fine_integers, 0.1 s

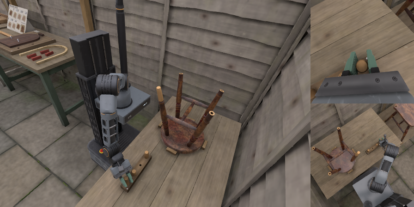R 447 -359 85, 75 -21 -62, -27 -96 0, 25. Base. Camera 735 -606 944, -41 64 -65, 81 58 6
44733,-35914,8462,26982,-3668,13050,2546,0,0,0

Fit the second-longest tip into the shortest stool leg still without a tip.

44787,-35833,10154,26979,-3664,13047,17,7,0,3
